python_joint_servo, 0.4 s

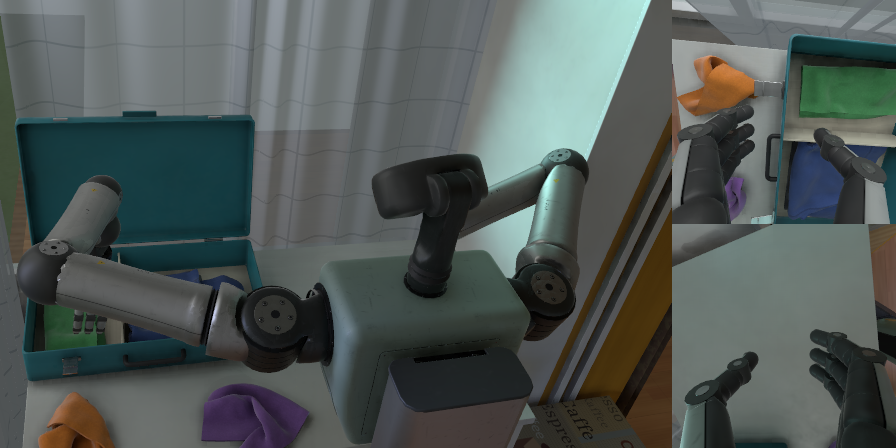R joints 109 38 -125 137 -75 -11 15, 374 -238 166, 11 -20 -97, -98 16 -14, 59, tips 0 -39 145, 23 38 147, 0 38 146, -23 38 147. L joints 111 71 -119 95 -83 -4 -67, 477 530 202, 2 17 -99, 100 0 2, 69, tips 0 44 145, 23 -42 147, 0 -42 147, -23 -42 147. Torso joints 785. Base. Camera -691 445 1320, 75 -29 -59, -26 -96 13
right.servo_j([1.906, 0.658, -2.185, 2.395, -1.310, -0.197, 0.268])
right.gripper.move(0.059)
right.move_thumb(0.000, -0.039, 0.145)
right.move_index(0.023, 0.038, 0.147)
right.move_middle(0.000, 0.038, 0.146)
right.move_ring(-0.023, 0.038, 0.147)
left.servo_j([1.932, 1.245, -2.072, 1.664, -1.452, -0.064, -1.167])
left.gripper.move(0.069)
left.move_thumb(0.000, 0.044, 0.145)
left.move_index(0.023, -0.042, 0.147)
left.move_middle(0.000, -0.042, 0.147)
left.move_ring(-0.023, -0.042, 0.147)
torso.move(0.785)
base.move(0.000, 0.000, 0.000)

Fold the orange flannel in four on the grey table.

right.servo_j([1.901, 0.654, -2.185, 2.373, -1.305, -0.192, 0.250])
right.gripper.move(0.060)
right.move_thumb(0.000, -0.040, 0.145)
right.move_middle(0.000, 0.039, 0.146)
left.servo_j([1.921, 1.226, -2.075, 1.638, -1.442, -0.056, -1.175])
left.gripper.move(0.070)
left.move_index(0.023, -0.043, 0.147)
left.move_middle(0.000, -0.043, 0.147)
left.move_ring(-0.023, -0.043, 0.147)
base.move(-0.024, -0.004, -0.004)
